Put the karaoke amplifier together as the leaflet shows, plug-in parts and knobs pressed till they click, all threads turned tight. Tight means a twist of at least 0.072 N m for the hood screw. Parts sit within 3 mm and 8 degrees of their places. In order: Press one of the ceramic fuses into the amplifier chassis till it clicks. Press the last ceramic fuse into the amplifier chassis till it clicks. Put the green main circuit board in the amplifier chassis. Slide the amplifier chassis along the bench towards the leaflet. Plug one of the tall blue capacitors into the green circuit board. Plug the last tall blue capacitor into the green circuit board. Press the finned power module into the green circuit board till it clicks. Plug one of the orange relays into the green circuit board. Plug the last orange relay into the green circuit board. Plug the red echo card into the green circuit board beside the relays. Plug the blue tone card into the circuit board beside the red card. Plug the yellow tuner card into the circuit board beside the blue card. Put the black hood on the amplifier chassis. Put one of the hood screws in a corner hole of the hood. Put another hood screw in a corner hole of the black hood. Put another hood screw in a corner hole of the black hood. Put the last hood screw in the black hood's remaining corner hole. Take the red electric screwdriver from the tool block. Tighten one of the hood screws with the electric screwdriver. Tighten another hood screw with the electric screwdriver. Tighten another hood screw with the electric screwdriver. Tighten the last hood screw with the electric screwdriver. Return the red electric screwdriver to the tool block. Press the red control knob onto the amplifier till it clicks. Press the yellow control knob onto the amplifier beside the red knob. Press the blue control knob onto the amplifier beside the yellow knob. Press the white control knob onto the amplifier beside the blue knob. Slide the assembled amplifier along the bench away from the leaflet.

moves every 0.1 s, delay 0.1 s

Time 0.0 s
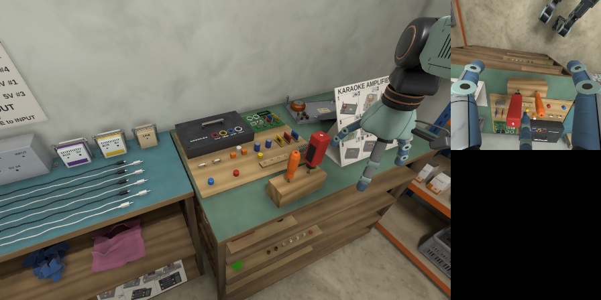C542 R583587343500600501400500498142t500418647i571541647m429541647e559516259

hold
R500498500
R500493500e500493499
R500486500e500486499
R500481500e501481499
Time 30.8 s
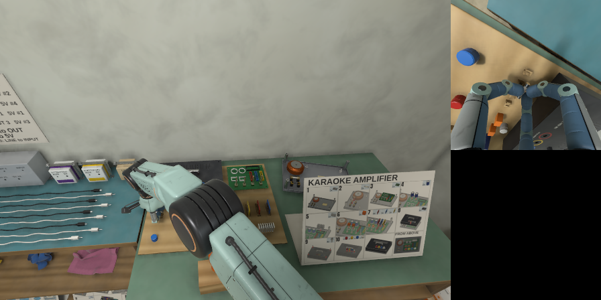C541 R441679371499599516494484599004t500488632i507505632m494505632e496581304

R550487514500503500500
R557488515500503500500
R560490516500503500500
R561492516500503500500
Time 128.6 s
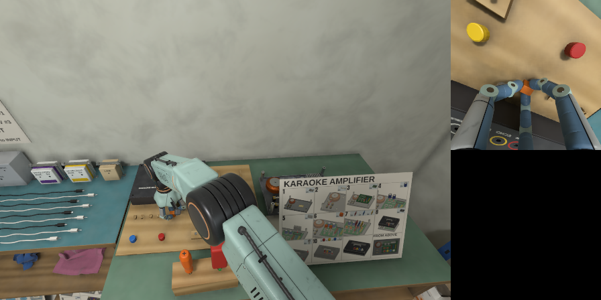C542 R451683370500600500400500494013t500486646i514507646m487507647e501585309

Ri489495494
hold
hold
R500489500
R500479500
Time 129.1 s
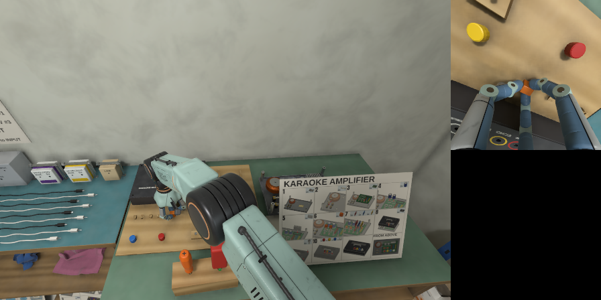C542 R451681370500600500400500495013t500486646i514507646m487507647e501583308

R502477501
R505479503
R516481509
R528484515
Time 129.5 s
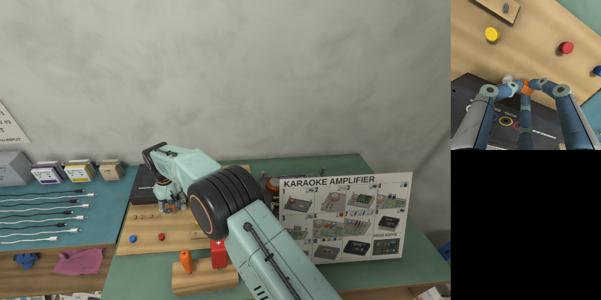C541 R454672372500600500400500494013t500486646i514507646m487507647e504577308

R542487522
R551490526
R556492526
R558494524500499500500
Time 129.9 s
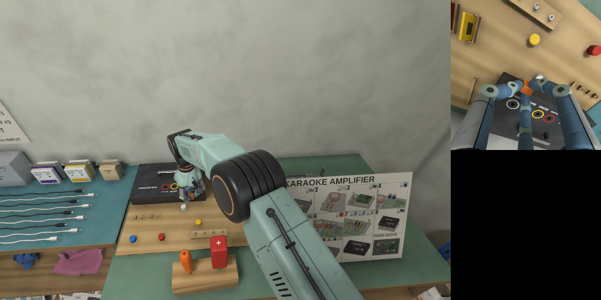C542 R478667384500600500400500494013t500486646i514507646m487507647e515571313

R559495523
R560496521
R561498518
R563499516500499500500
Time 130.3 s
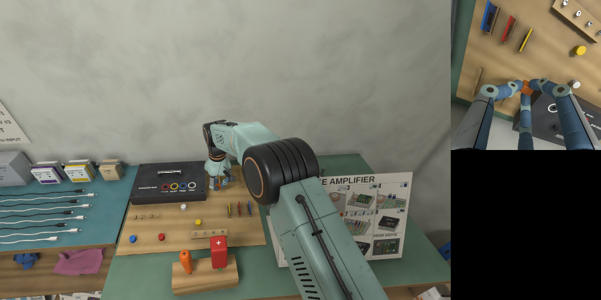C542 R502665392500600500400500494013t500486646i514507646m487507647e529568317

R562499513
R563500511
R562501508
R563502507
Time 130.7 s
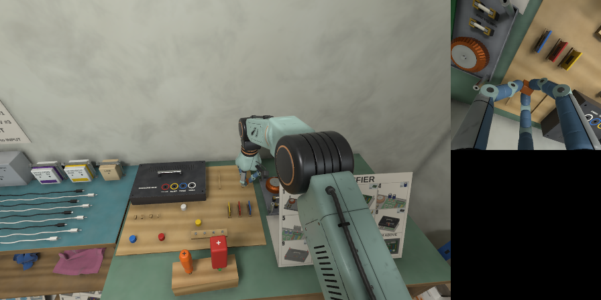C542 R529665397499600500400499493013t500486646i514507646m487507647e543566320

R563502504501499500500
R564504502
R564504499
R562506497
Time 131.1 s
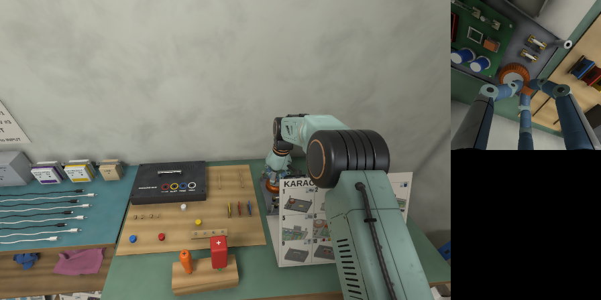C542 R561667398499600501400499492013t500486646i514507646m487507647e557565320

R558507496
R554509494
R541510495
R527511496500499500500
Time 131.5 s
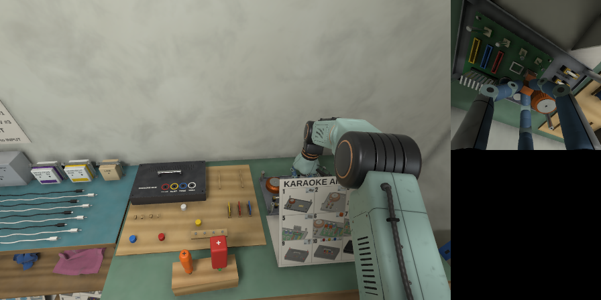C542 R581671397499600501400499492013t500486646i514507646m487507647e568568320

R513513498
R504514499
R500509500
hold
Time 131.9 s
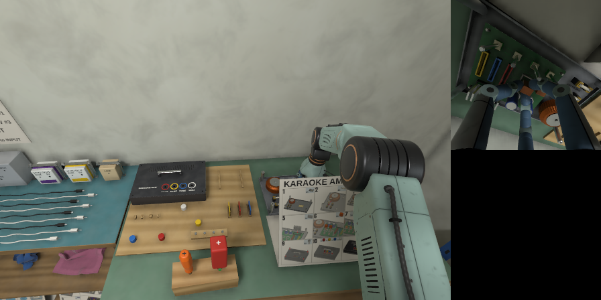C542 R584676396499600501400499491013t500486646i514507646m487507647e571571321

Rt500508496i489496495m512496494
hold
R500501500
R500504501499502499500
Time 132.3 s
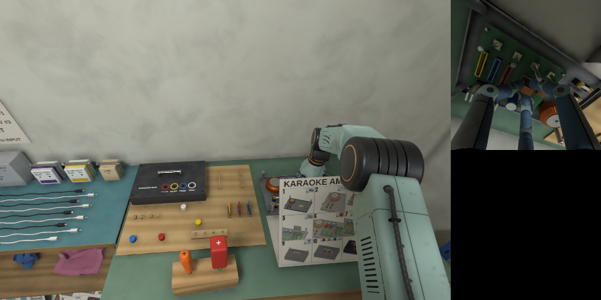C542 R584676396499600501400499491013t500487646i514507646m488507647e571571321

R500507501498503498500
R500508501
R500507501t500505498i491496496m509496496
R500504500t500502499i497499499m503499499
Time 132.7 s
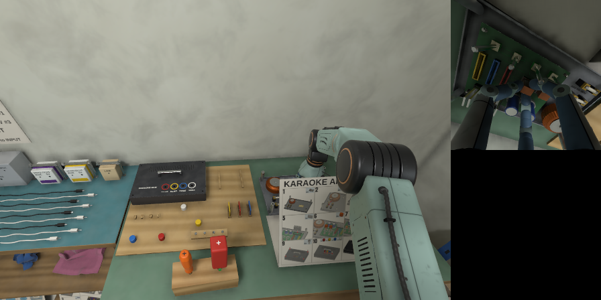C542 R584679397501600499400501493013t500487646i514507646m488507647e570574322

Rt500499500i501501500m499501500
Rt500497500i503502500m497502500
R499501500t500495500i504502500m496502500
hold
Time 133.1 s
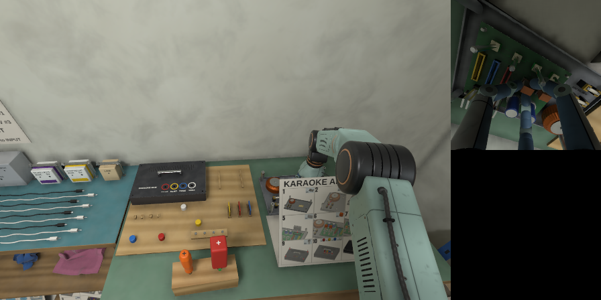C542 R584679397501600499400500493019t500484646i516508646m485509647e570574322

Rt500498500i502503500m498501500
hold
Ri501503500
hold
R499499500i501503500m498502500
R499491500i501504500
R499482500m497502500
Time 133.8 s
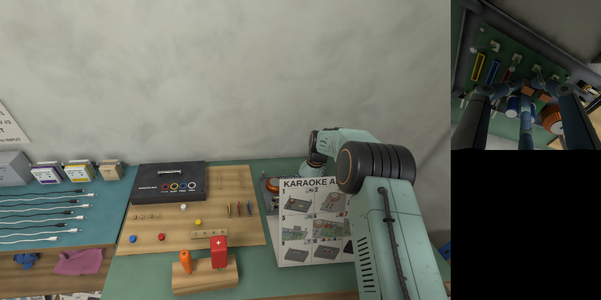C542 R584679396500600499400500493022t500481646i518509646m484509646e570573322

R499476500m499500500
R499475500
R497480500500499500500t500499500i499498500
R493487499t500492500i505501500m494503500
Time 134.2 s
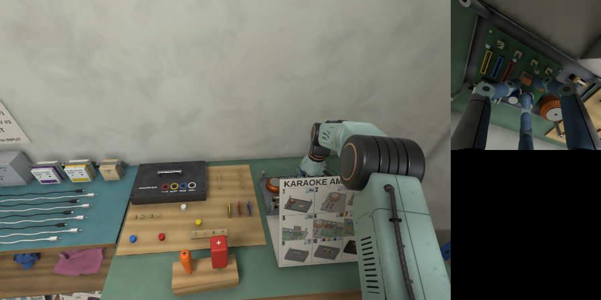C542 R584669397501600500400501493025t500481646i519512646m482510646e570567320

R489495498500497500500t500488500i508503500m491505500
R486502498500496500500
R486506498500497501500
R488510498500497501500
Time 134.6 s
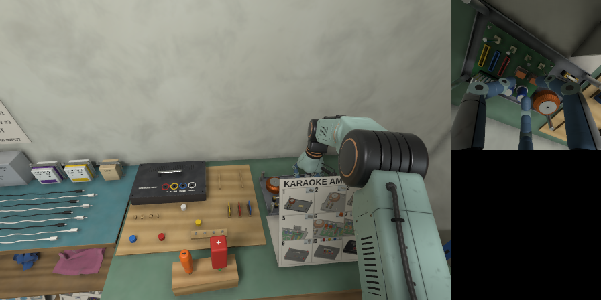C542 R579668396501600500401501489043t500470646i525515646m474515646e567565319

R493513499
R497514500
R500510500
hold
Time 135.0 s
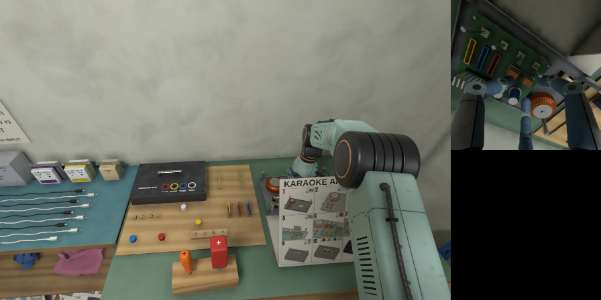C542 R576673395500600499401500486045t500469646i527515646m473515646e566568321

hold
hold
R500504500
R500508500
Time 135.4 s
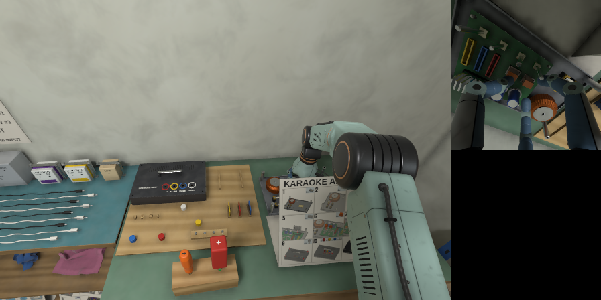C541 R576674395500600500401500487045t500469646i527515646m473515646e566568321

R499510500
R499510500
R500511499t500499501
R500514499
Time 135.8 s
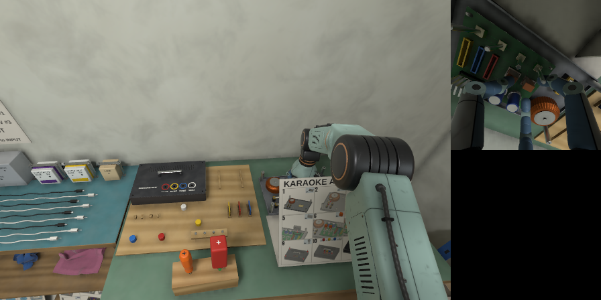C541 R576676396501600500401501487044t500471645i527515646m473515646e566569322

R499514499
Rt500497503
hold
Rt500496504
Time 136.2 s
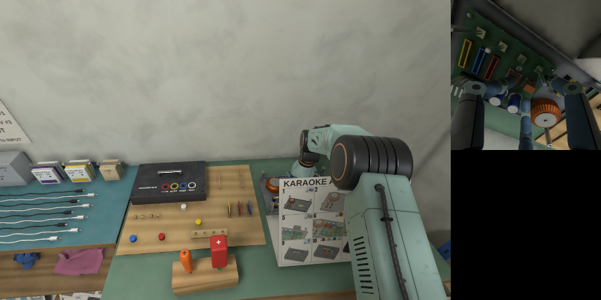C541 R577677396502600501401502487044t500471645i527515646m473515646e566569322

R498511500t500495504
R498501500
R498490500t500494503
R497474501
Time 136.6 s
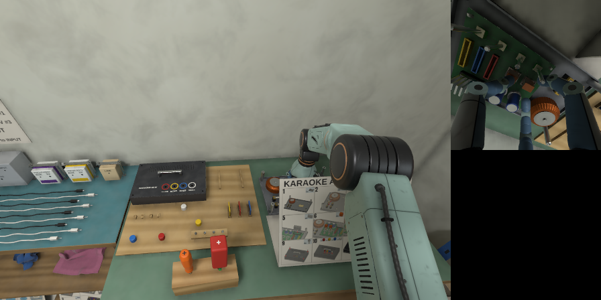C542 R576673395501600500401501487047t500466648i527515646m473515646e566568320

R492461502t500509499i495498500m505497500
R480454505t500516498i490495500m510494500
R469452509500501500500t500510498i490494500m510494500
R460454509500502500500t500508499i496497500m505498500
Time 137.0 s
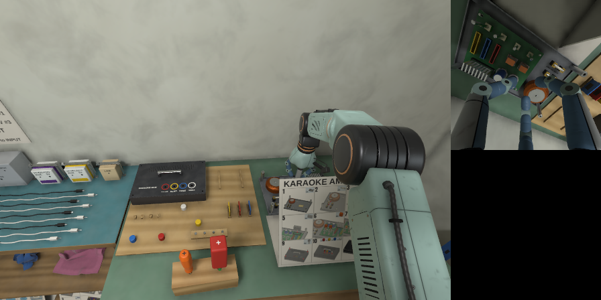C541 R568656398500600500401500487028t500479647i519511647m481511647e561560317

R455459505i496497500m504498500
R451461501500501500500t500504499i497498499m503498499
R450465497500502500500t500501500i498499500m502499500
R449467489t500503498i496498498m504498498
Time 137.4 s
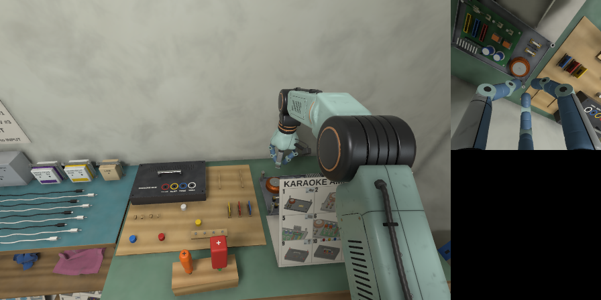C542 R547638398501600501401501490019t500483646i515509646m485509646e552553314

R449468482499502500500t500499500i501501500m500501500
R452471475t500500501i500500501m500500501
R454474469500502501500t500499501
R460477466500502501500
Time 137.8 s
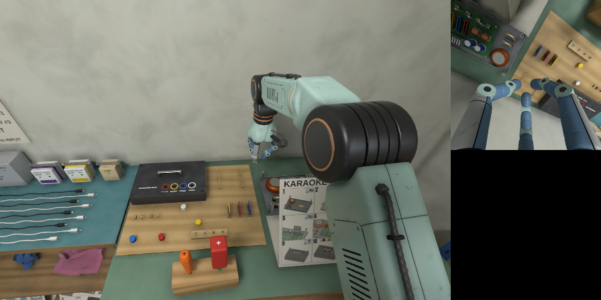C542 R523624386500600501400500493019t500483647i515509647m485509647e543542304

R467481466
R477488473499501500500
R485495481
R493508490
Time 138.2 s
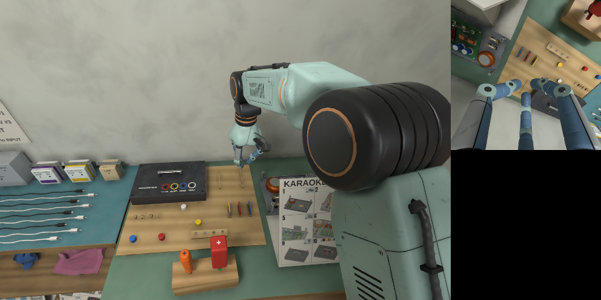C541 R514620375501600500400501494018t500483646i515509647m485509647e539534295

R498522497
R500534500
R501542500
R500544500
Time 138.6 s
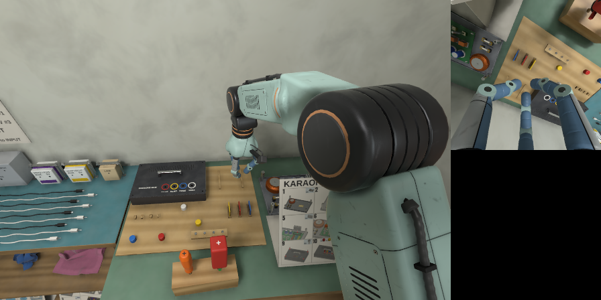C542 R514636374500600500400500494018t500483646i515509647m485509647e538537298

R500545500
R500545500
R500544500
R501545500
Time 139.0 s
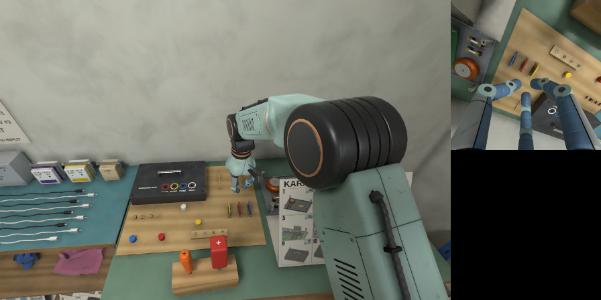C542 R514653375501600499400500494018t500483646i515509647m485509647e536544305

R501542500
R500533500
R500524499
R500513500
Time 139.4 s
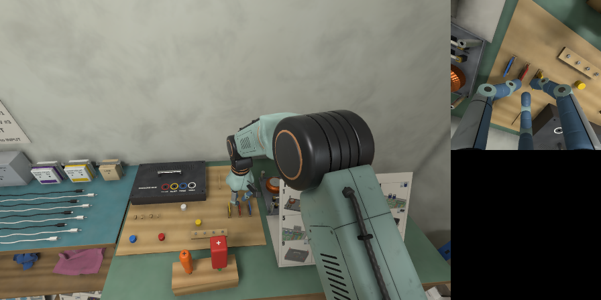C542 R514668375500600500400500494018t500483646i515509647m485509647e535551310

hold
hold
hold
R501507502500501500500
R502515504500502500500
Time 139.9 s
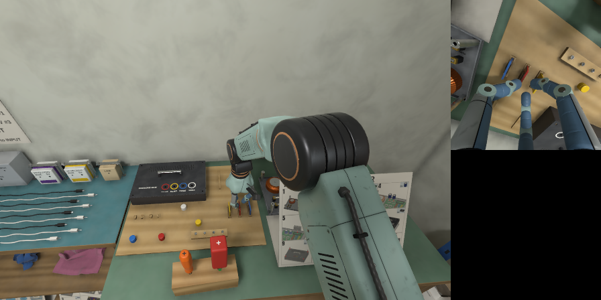C542 R514669375500600500400500494018t500483646i515509647m485509647e535553311

R502519503500502500500
R501518502
R500515500
R500510500
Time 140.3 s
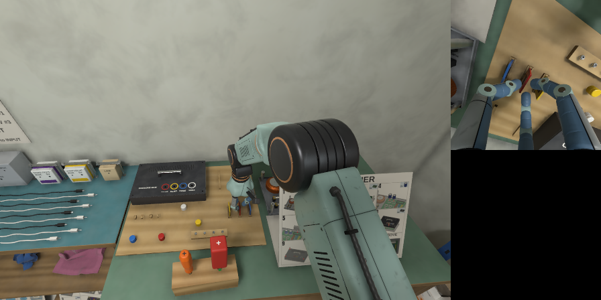C542 R515677376500600500400500497018t500483646i515509647m485509647e534558314

R500506500
hold
hold
Rt500505500i495497500m505497500
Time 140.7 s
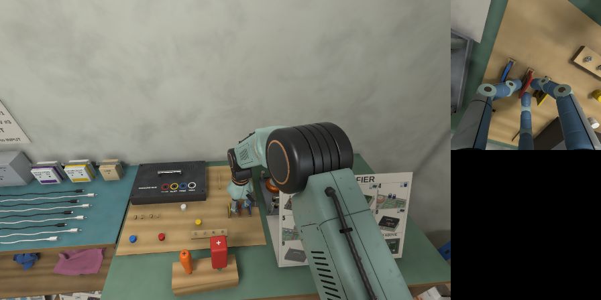C542 R515679376500600500400500497018t500483646i515509647m485509647e534559314

hold
Rt500505500i495497499m505497499
Rt500505500i495497499m506497499
Rt500501500i495497500m505497500
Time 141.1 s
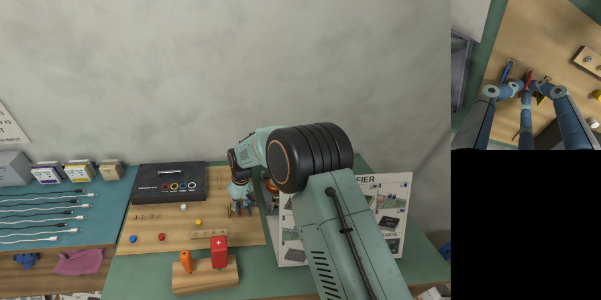C542 R515679376500600500400500497007t500488647i510506647m490506647e534559314

Rt500499500i498499500m501499500
Rt500508496i492495494m508494494
Rt500516492i484490488m517489487
Rt500521488i479487483m522486482
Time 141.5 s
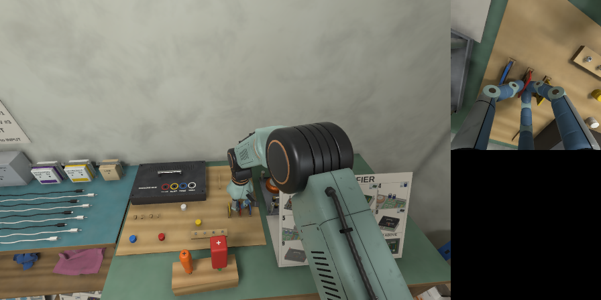C542 R515679376500600500400500497002t500489647i506505645m494505646e534559314

hold
hold
R500491500
R500480500m520486484
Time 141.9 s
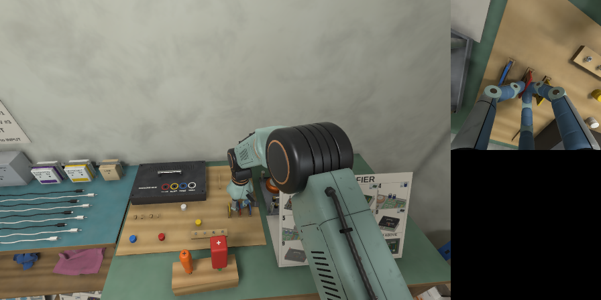C542 R515678376500600500400500497000t500490646i506505645m495505645e534558314

R501469499i480487484
R500462499
R500452500
R500444501
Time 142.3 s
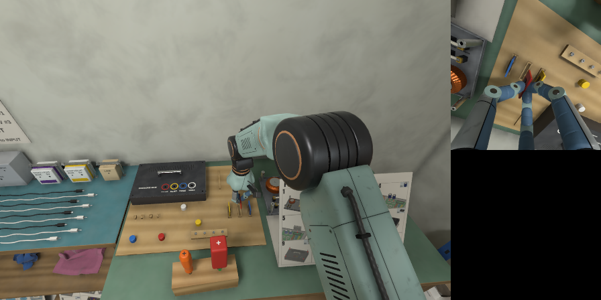C542 R515661376500600500400500497000t500490646i506505645m495505645e536548308

R500439501
R500441500
R500447500
R500454500
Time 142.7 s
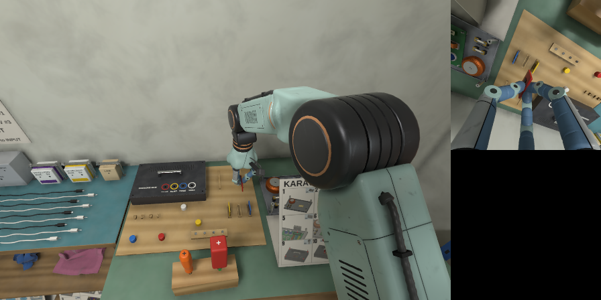C541 R515636376500600500400500497000t500490646i506505645m495505645e538538300

R500468501
R502482504
R509494511500500501500
R518504518
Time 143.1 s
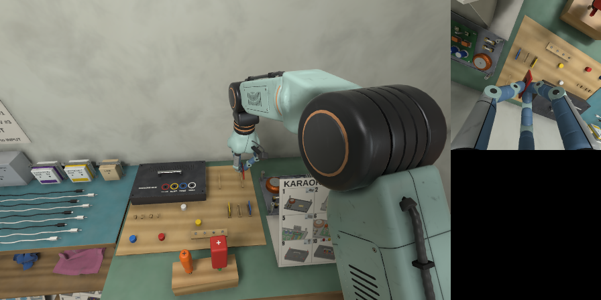C541 R518626379500600500400500497000t500490646i506505645m495505645e540536299

R529510526500500501500
R538514531500499501500
R544517532500499502500
R548519531500499502500
